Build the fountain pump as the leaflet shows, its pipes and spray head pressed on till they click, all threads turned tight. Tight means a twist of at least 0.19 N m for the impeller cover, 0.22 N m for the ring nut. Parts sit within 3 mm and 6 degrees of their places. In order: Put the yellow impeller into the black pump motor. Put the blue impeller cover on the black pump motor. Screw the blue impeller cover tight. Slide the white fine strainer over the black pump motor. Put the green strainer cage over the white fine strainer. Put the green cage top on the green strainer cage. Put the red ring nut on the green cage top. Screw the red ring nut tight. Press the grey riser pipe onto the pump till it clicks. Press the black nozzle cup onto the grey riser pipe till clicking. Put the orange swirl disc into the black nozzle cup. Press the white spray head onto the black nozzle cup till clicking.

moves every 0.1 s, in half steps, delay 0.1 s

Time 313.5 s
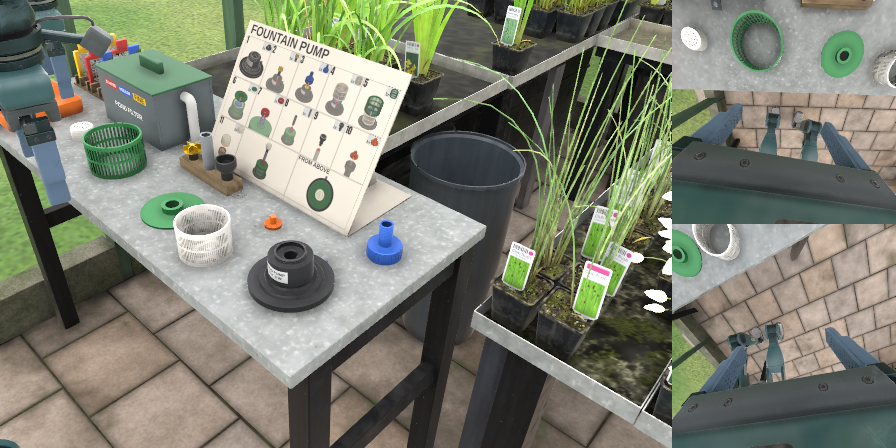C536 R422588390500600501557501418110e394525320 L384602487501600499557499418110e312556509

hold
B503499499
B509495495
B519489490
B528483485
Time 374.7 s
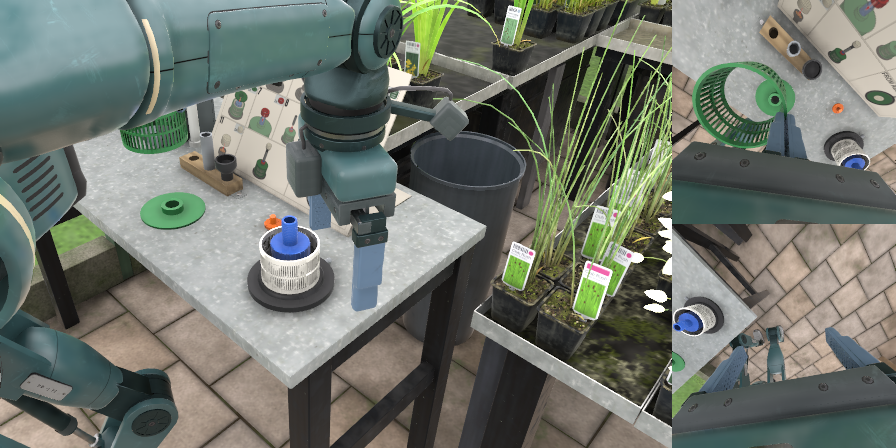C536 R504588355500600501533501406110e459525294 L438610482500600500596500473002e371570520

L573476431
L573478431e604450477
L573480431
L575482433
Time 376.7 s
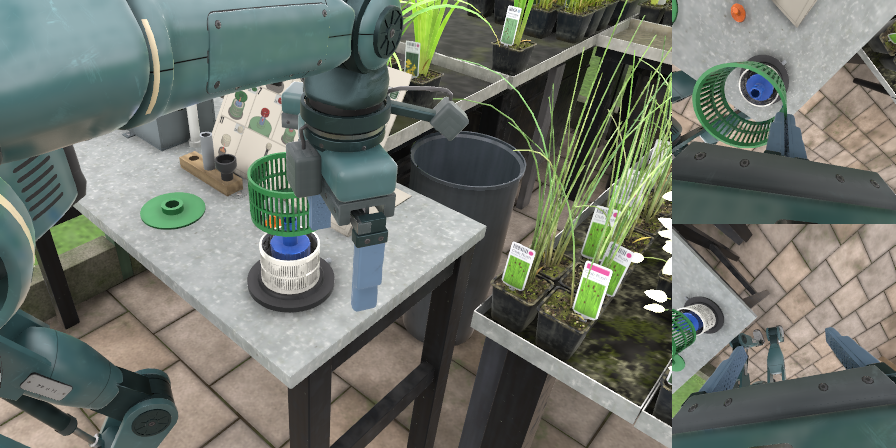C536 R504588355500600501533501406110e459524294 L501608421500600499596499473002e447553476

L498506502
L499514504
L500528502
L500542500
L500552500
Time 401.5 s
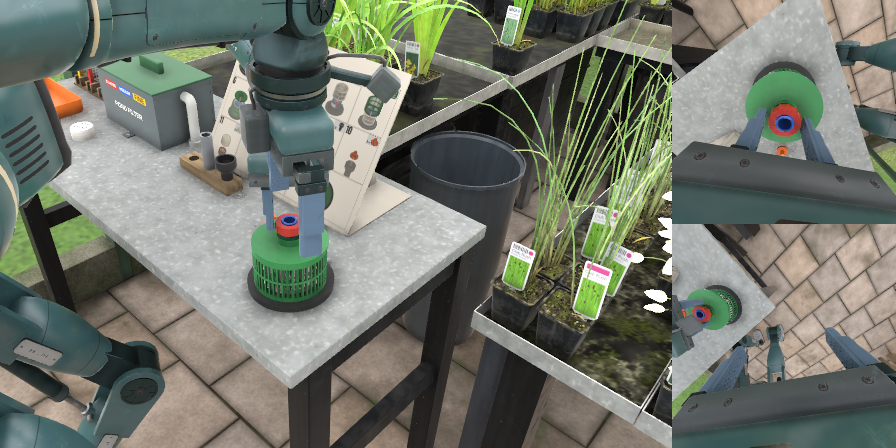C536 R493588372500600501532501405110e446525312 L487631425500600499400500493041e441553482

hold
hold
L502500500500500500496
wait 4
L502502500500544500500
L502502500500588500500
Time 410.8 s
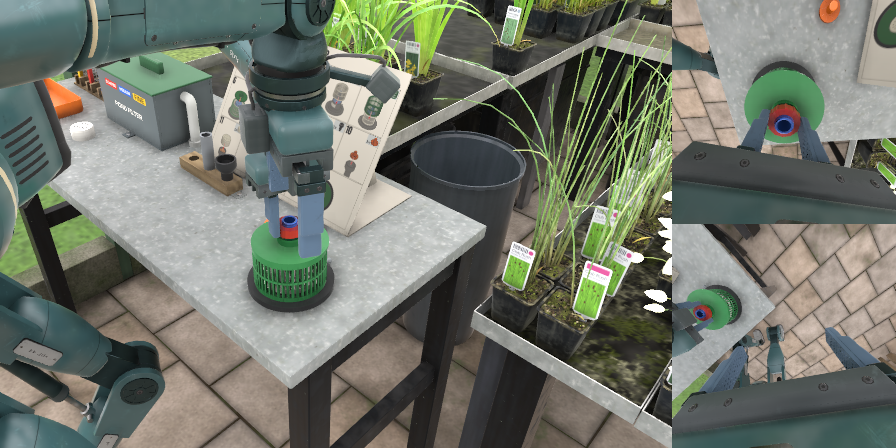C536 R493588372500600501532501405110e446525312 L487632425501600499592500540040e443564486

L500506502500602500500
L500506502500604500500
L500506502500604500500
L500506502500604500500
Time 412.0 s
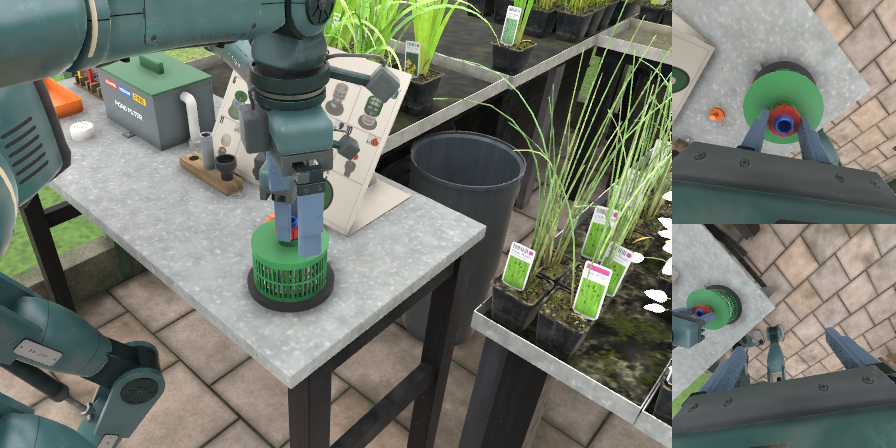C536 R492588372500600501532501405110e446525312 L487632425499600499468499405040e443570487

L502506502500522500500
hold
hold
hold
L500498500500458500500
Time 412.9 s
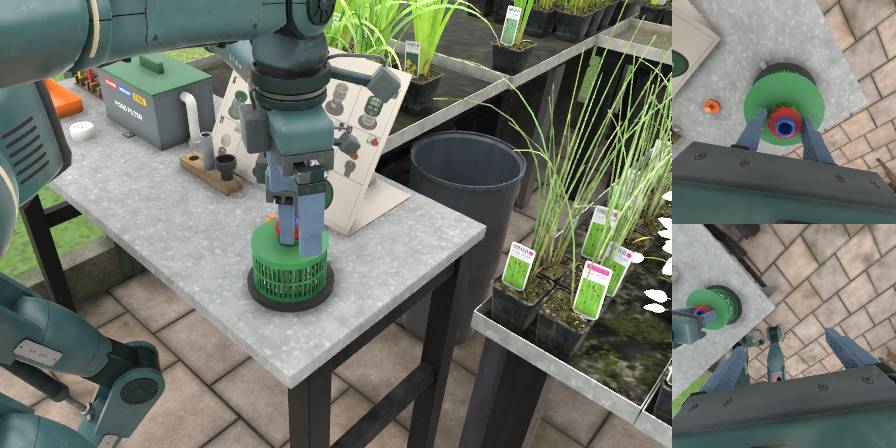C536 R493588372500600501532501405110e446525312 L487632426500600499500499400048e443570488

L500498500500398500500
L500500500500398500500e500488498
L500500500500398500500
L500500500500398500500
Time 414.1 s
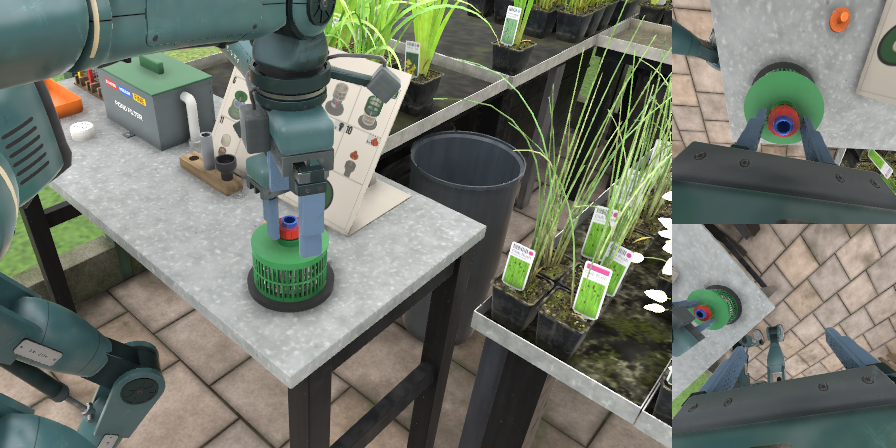C536 R493588372500600501532501405110e446525312 L487632425500600499573500568048e443564486

L502500500500398500500
L502500500500398500500
L500500500500398500500e499480492
L500500500500398500500
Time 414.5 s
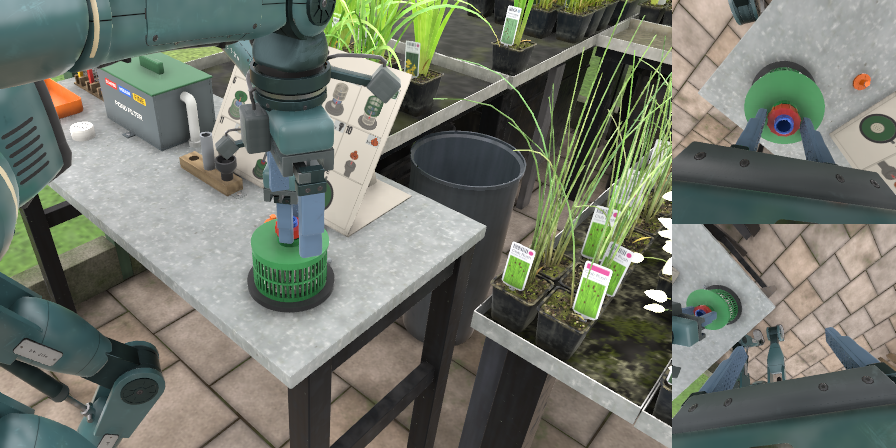C536 R493588372500600501532501405110e446525312 L487632425500600499505501600048e443562485

L500500500500398500500
L500500500500396500500
L498500500500398500500
L500500500500398500500
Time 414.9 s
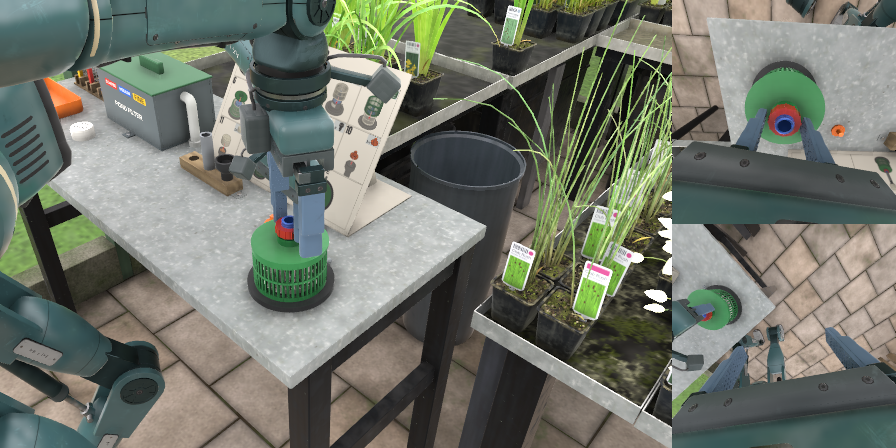C536 R493588372500600501532501405110e446525312 L487632425500600499434501575048e442558484

L500500500500398500500
L500500502500398502500
L500500500500404500500
L500500500500440500500
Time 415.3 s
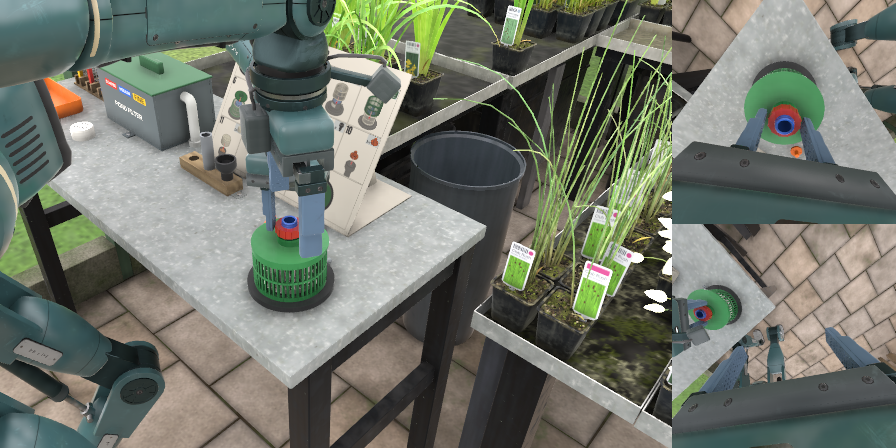C536 R493588372500600501532501405110e446525312 L487632426500600499400500507048e442555482

hold
L500500500500498500500
L500500500500500500488
hold
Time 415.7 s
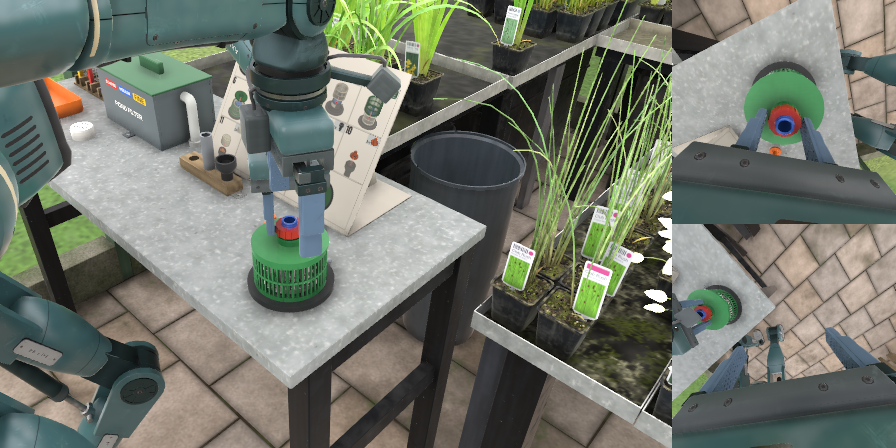C536 R493588372500600501532501405110e446525312 L487632425500600499402500481048e442553481

hold
hold
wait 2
L502502500500542500500
L502502500500586500500
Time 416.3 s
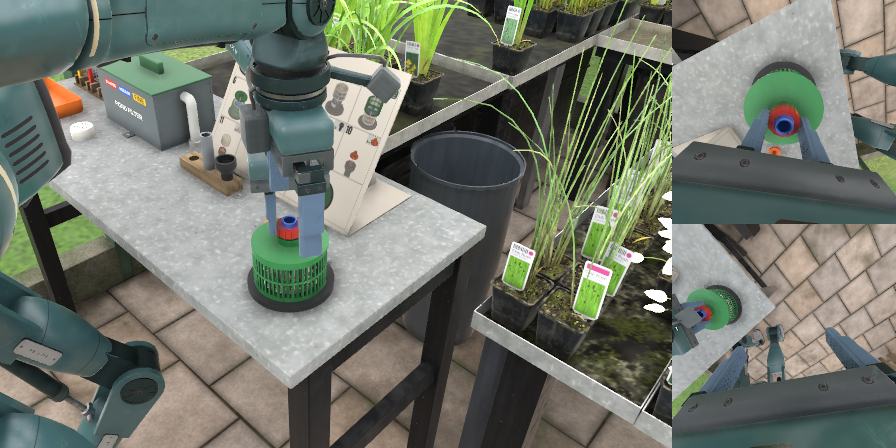C536 R493588372500600501532501405110e446525312 L487632425500600499402500481040e442553481

L502504500500602500500
L502504500500602500500
L500506500500602500500e501512506
L500506500500604500500
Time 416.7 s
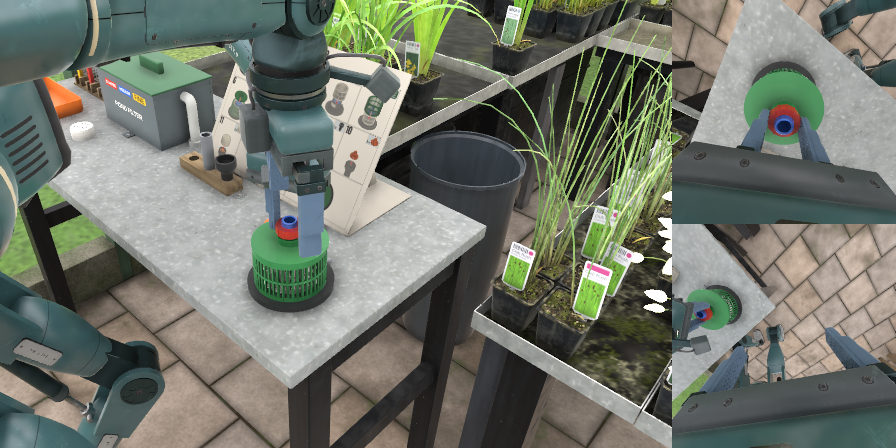C536 R493588372500600501532501405110e446525312 L487632425500600499412500548040e442557483

L500506500500604500500
L500506500500604500500
L500506500500602500500
L500506500500602500500
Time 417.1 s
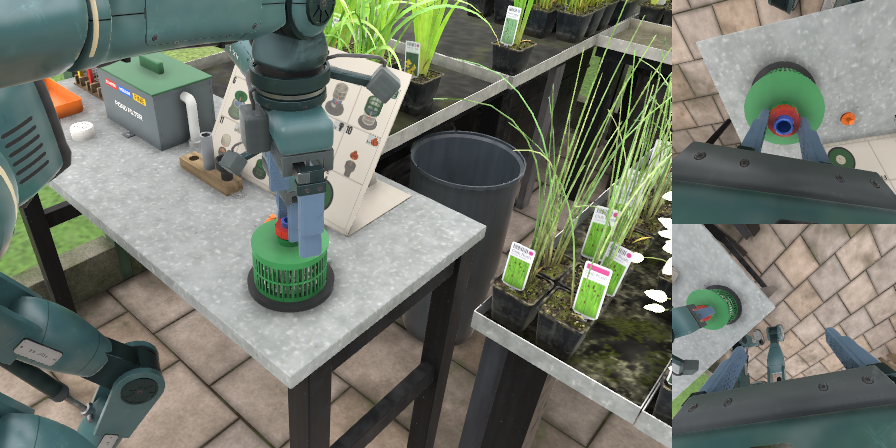C536 R493588372500600501532501405110e446525312 L487632425500600499480501598040e443561485

L500506500500604500500
L500506500500604500500
L500506502500604500500
L500506502500604500500
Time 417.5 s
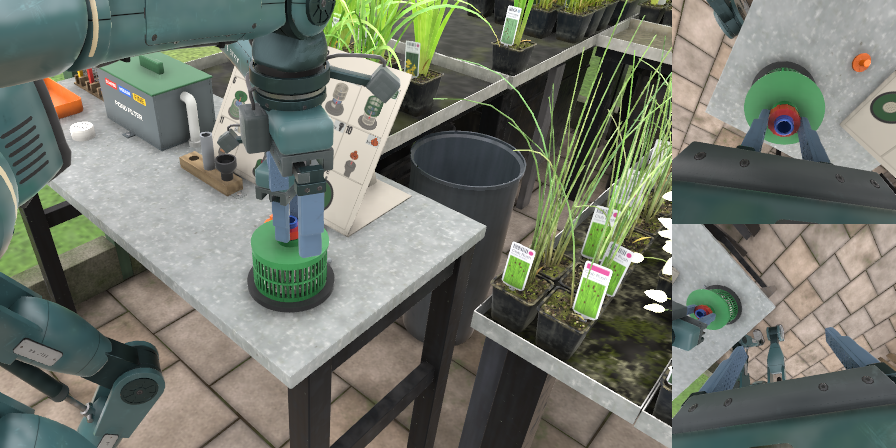C536 R493588372500600501532501405110e446525312 L487632425500600499554500584040e443564486

L500506502500602500500
L500506502500602500500
L500506502500602500500
L500506502500604500500
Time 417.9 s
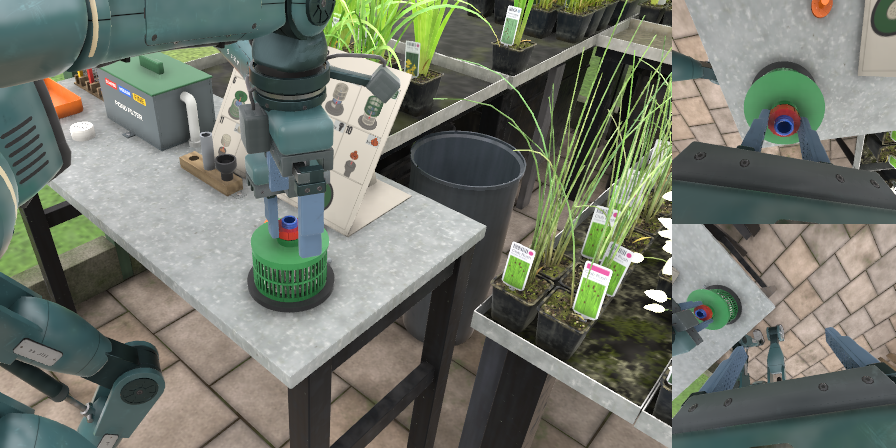C536 R493588372500600501532501405110e446525312 L487632425501600499595500531040e443566487

L500506502500604500500e500506502
L500506502500602500500
L500506502500602500500
L500506502500604500500
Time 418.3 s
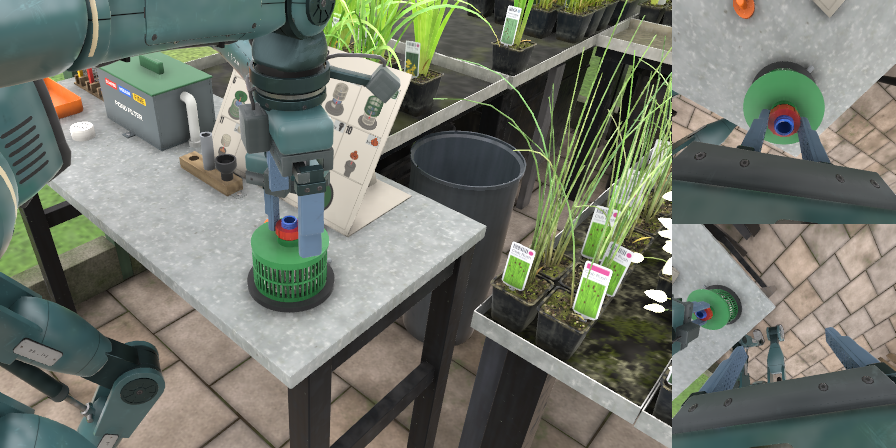C536 R493588372500600501532501405110e446525312 L487632425500600499590499456040e443567487

L502506502500604500500
L502506502500602500500
L502506502500602500500
L502506502500602500500
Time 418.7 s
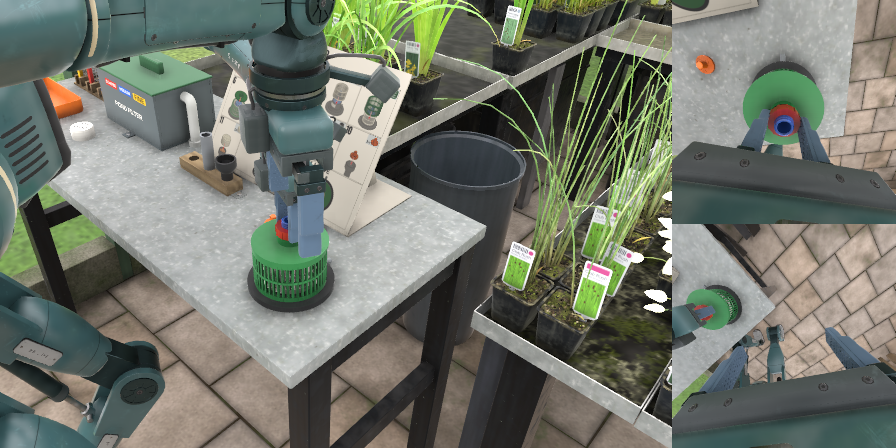C536 R492588372500600501532501405110e446525312 L487632425500600499534499406040e443570487

L502506502500604500500
L502506502500596500510
L502506502500560500508
L500506500500522500500
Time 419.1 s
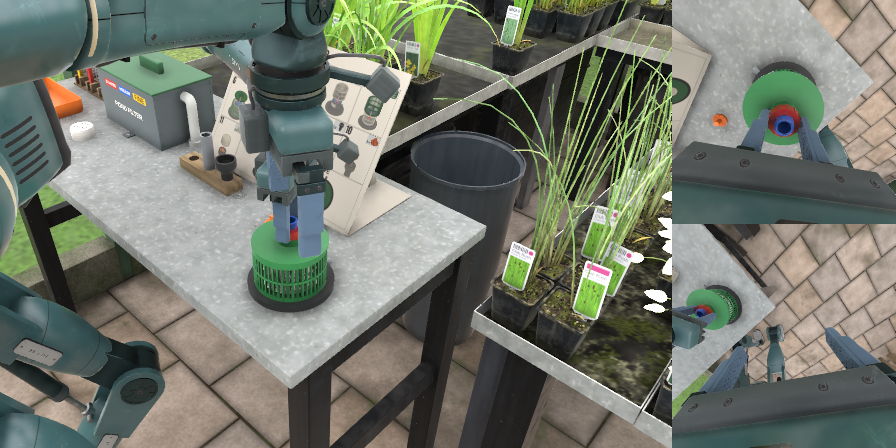C536 R493588372500600501532501405110e446525312 L487633426500600499455499411047e444572488

hold
L500500500
hold
L500500500
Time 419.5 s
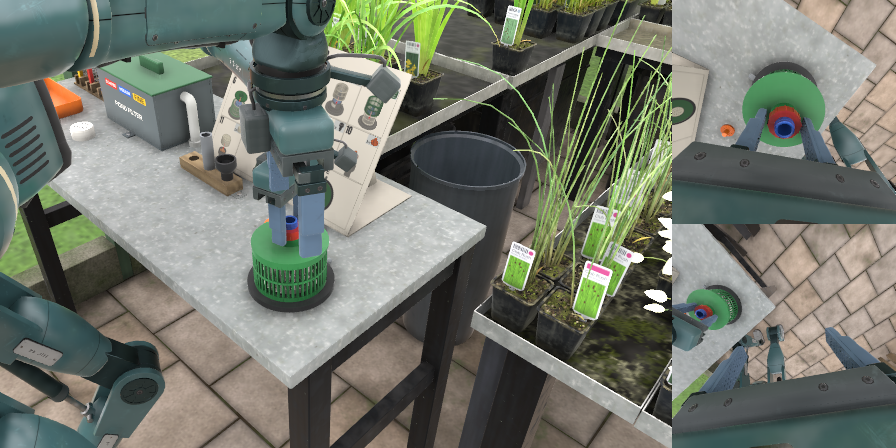C536 R493588372500600501532501405110e446525312 L487633426500600499451499413048e444572488

hold
hold
L500498500500454500500
L500498500500408500500e500486498
L500498500500394500500
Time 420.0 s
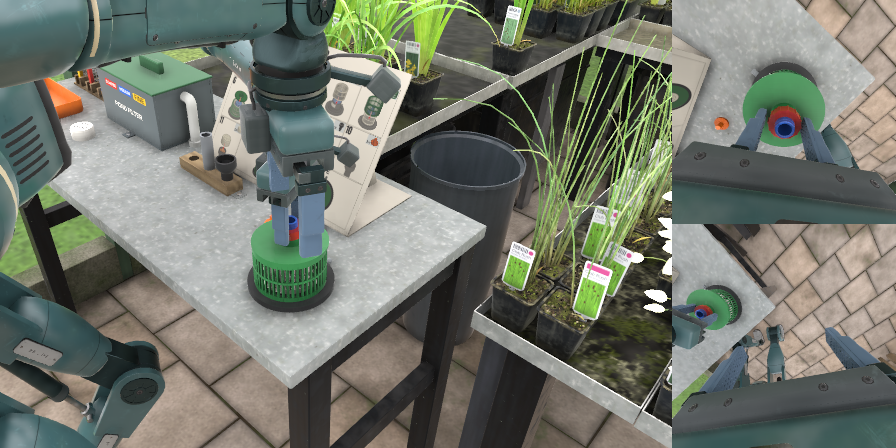C536 R493588372500600501532501405110e446525312 L487633426500600499483499401048e443571487

L500496500500394500500
L498496500500392500500
L500496500500390500500
L500498500500390500500
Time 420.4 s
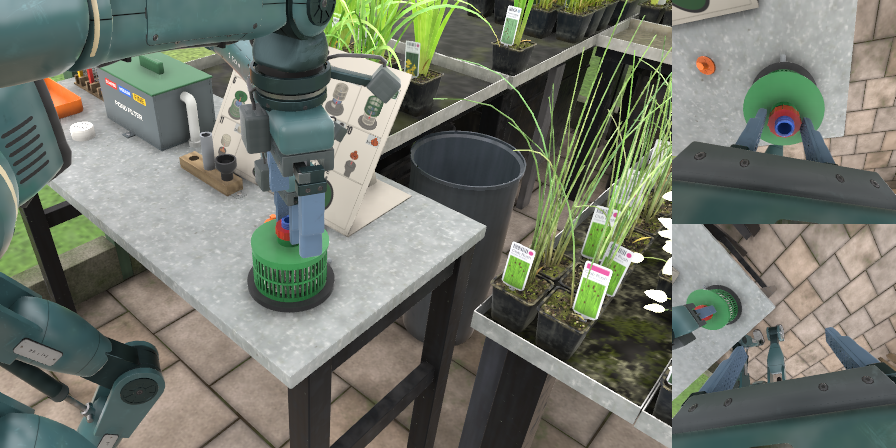C536 R493588372500600501532501405110e446525312 L487632426500600499551499414048e443569487

L500500500500392500500
L500500500500392500500
L500500498500392500500e499486496
L500500498500392500500
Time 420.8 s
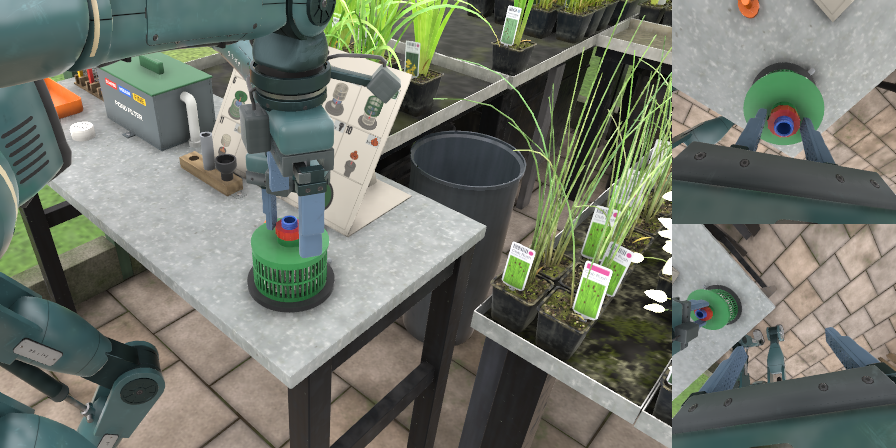C536 R493588372500600501532501405110e446525312 L487632426500600499598500479048e443568487

L500500500500392500500
L500500500500392500500
L500500500500392500500
L502500500500392500500
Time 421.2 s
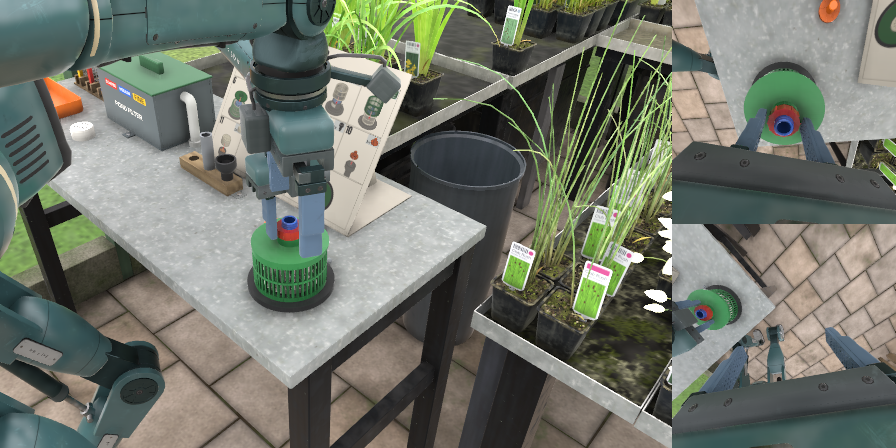C536 R493588372500600501532501405110e446525312 L487632425500600499576501565048e443565486

L500500502500390500500e499482494
L500500500500392500500
L500500500500392500500
L500500500500392500500
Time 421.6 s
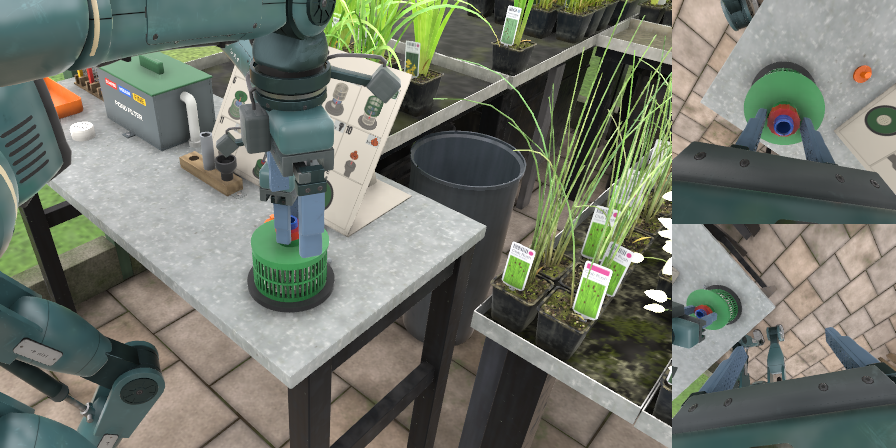C536 R493588372500600501532501405110e446524312 L487632425500600499515501599048e443562485

L500500500500392500500
L500500500500392500500
L500500500500392500500
L500498500500392500500e497478490
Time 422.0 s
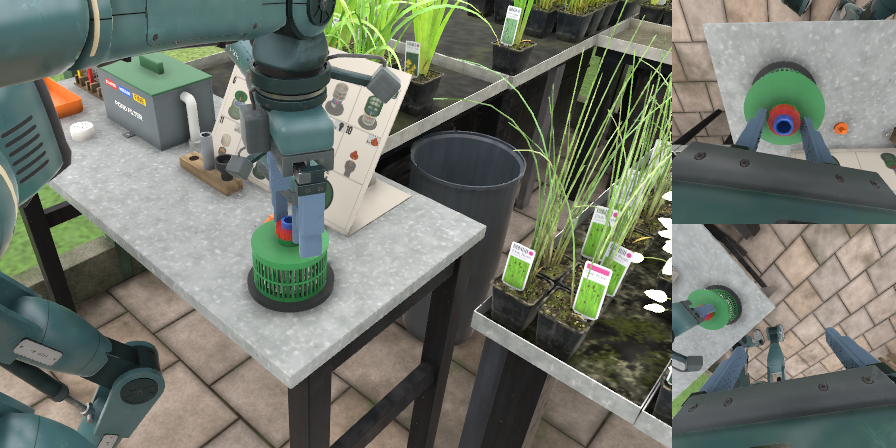C536 R493588372500600501532501405110e446525312 L487632425501600499430501572048e442558484

L500500500500392502500
L500500500500392502500
L500500500500398500500
L500500500500436500500
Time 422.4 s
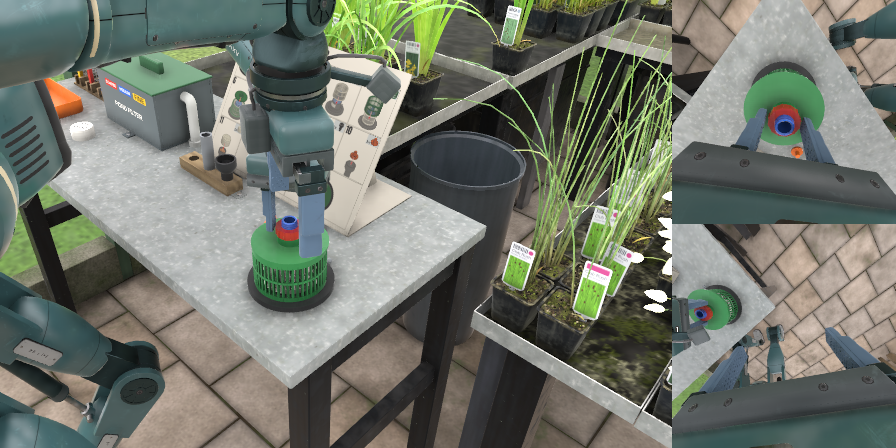C536 R493588372500600501532501405110e446525312 L487632425500600499400500509048e442555482

L500500500500478500500
hold
L500500500500500500487
hold
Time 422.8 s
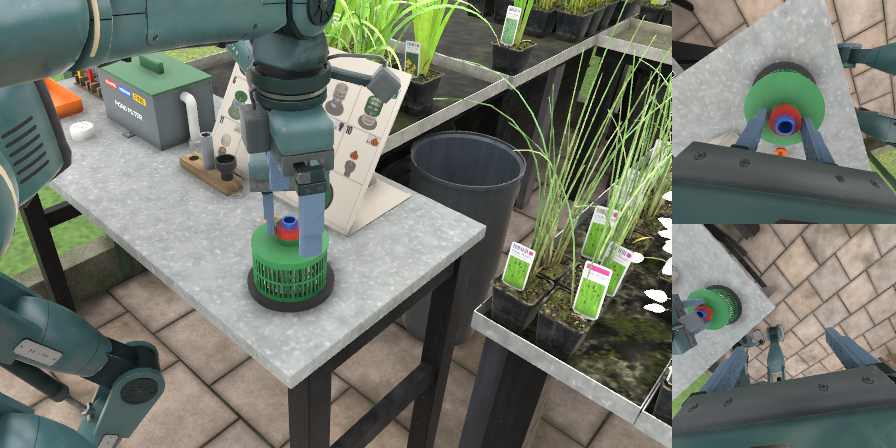C536 R493588372500600501532501405110e446525312 L487632425500600499401500490048e442554482

hold
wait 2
L502500500500502500495
hold
hold
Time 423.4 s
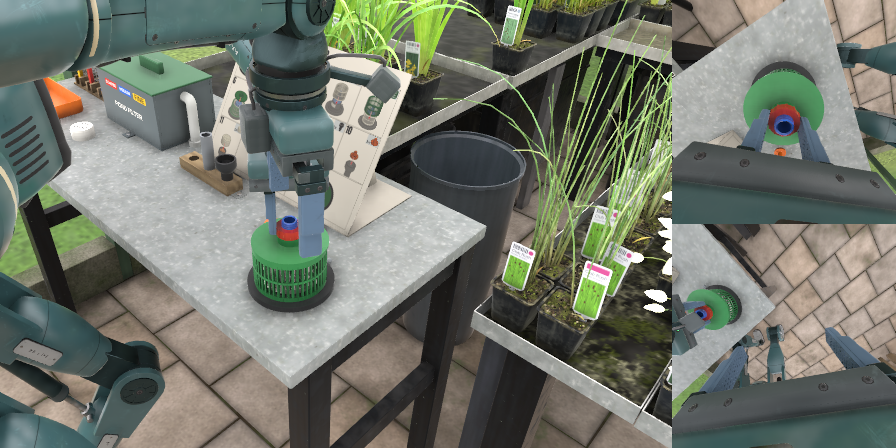C536 R493588372500600501532501405110e446525312 L487632425500600499400500490040e442554482

L502500500500544500500
L502502500500590500500
L502502500500606500500
L500502500500608500500
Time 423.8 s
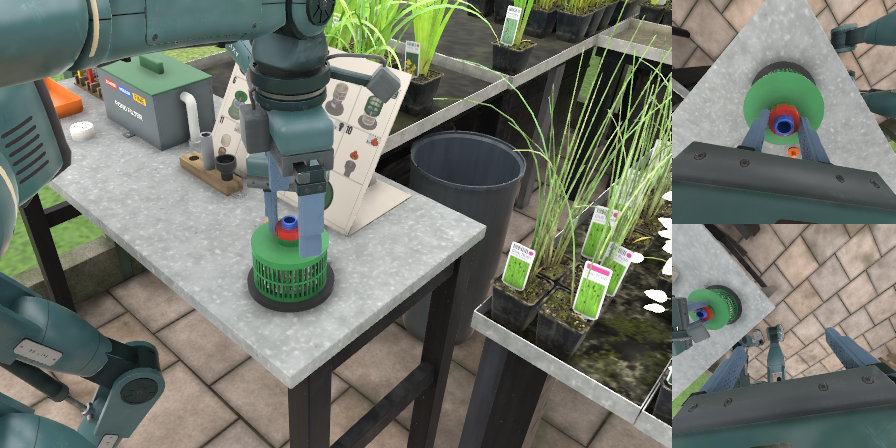C536 R493588372500600501532501405110e446525312 L487632425500600499405500532040e442557483

L500502500500608500500
L500502500500608500500
L500502500500608500500
L500502500500606500500
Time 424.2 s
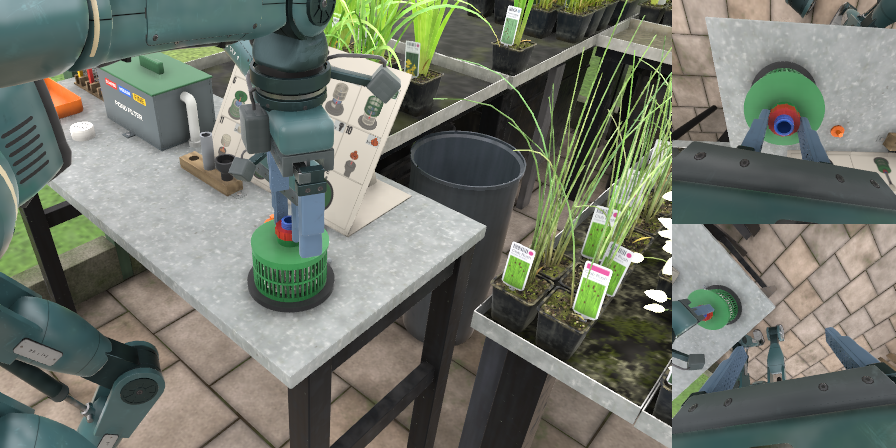C536 R493588372500600501532501405110e446525312 L487632425500600499449500586040e443560484

L500502500498606500500
L500502500500608500500e501510504
L500502500500608500500
L500504502498608500500
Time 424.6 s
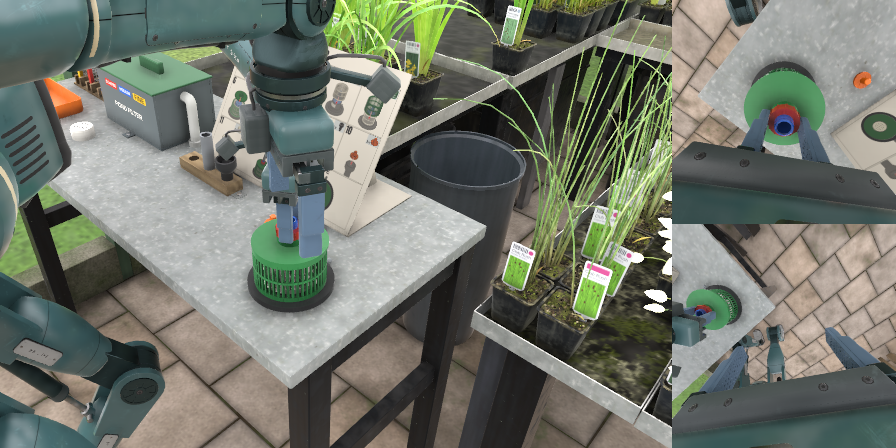C536 R493588372500600501532501405110e446525312 L487632425500600500527500596040e443562485

L500506502500608500500
L500506502500606500500
L500508502500606500500
L500508502500608500500
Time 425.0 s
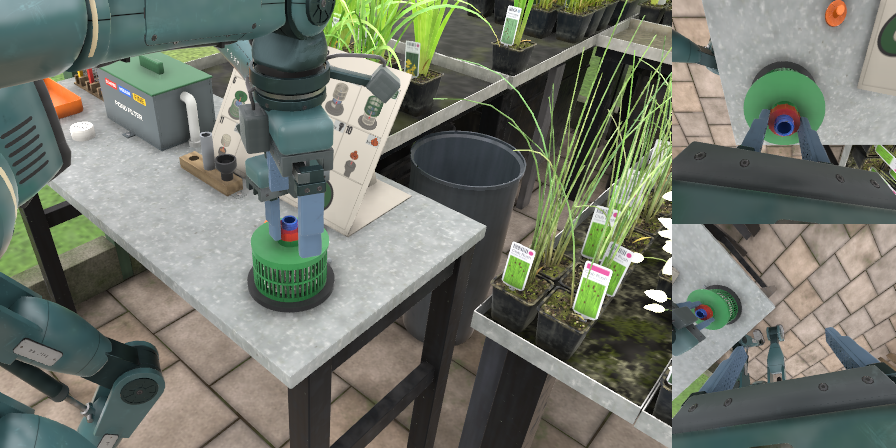C536 R493588372500600501532501405110e446525312 L487633425501600499588500547040e443565486

L500510502500608502500
L500510502500606500500
L500510502500608500500
L500510502500602500500
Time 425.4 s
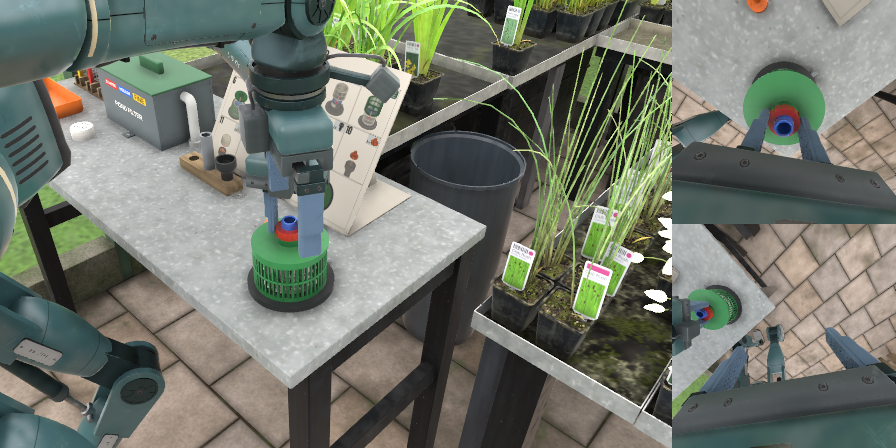C536 R493588372500600501532501405110e446525312 L487633426500600498592499460040e443569487

L500508500500566500500e502502498
L500506498500526500500
L498506500500506500494
L500506500500502500500
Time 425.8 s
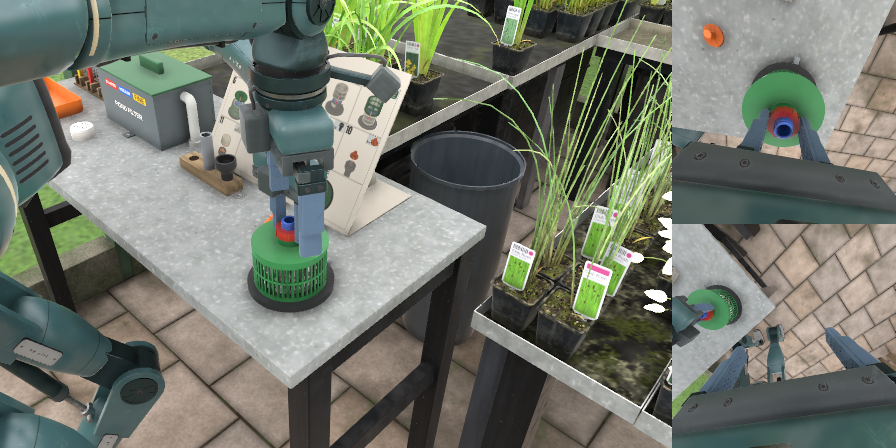C536 R493588372500600501532501405110e446524312 L487633426500600499570499428040e443569487

hold
hold
L500506500500502500510
L500506500500502500509
hold
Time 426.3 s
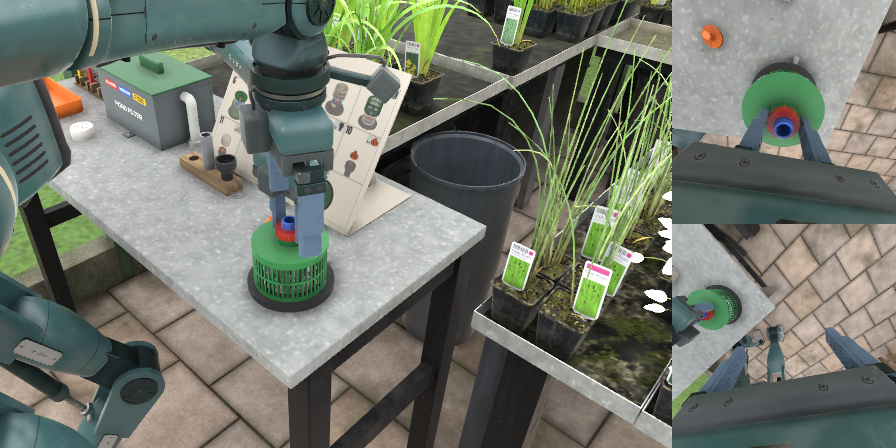C536 R493588372500600501532501405110e446524312 L487634426500600499569499428047e443569487

hold
hold
hold
L500474500500498500500
L498448502500496500500
